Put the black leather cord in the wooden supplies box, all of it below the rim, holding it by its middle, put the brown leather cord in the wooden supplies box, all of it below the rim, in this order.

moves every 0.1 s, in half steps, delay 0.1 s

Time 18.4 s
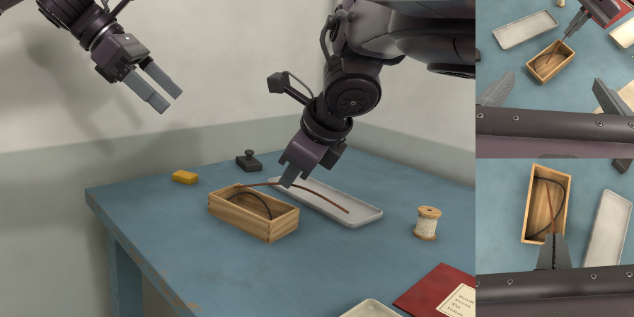C519 R524559404475583550549466580002e531489295 L476529413575567498498500400110e366521393

R474540515498502494500
R469542521498506494500
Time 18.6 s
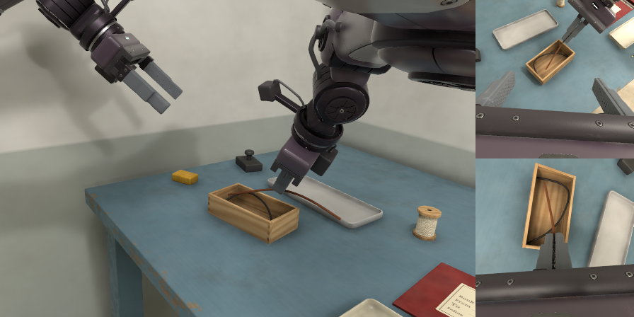C519 R521563406477584549548466581002e529490297 L476529413575567498498500400110e366521393

R470532529499516498500
R477516535503524501500
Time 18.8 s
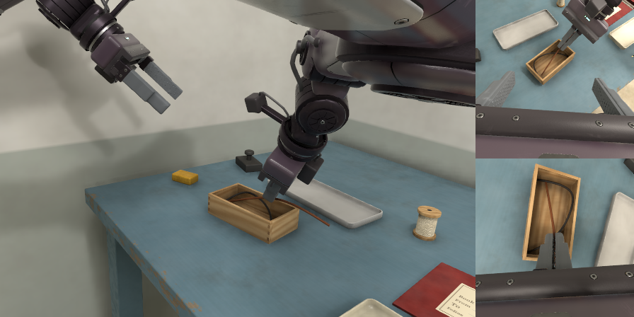C519 R517568409480585549550466579002e526492300 L476529414575567498498500400110e366521393

R480508536503528501500
R480502536503530503500
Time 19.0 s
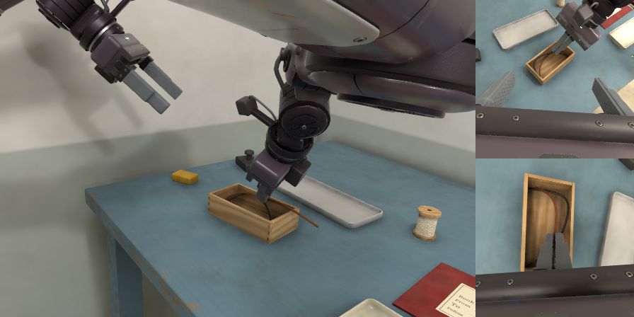C519 R515569413484584552558466574002e523494303 L476529413575567498498500400110e366521393

R478500532506530504500
R479498530505532502500
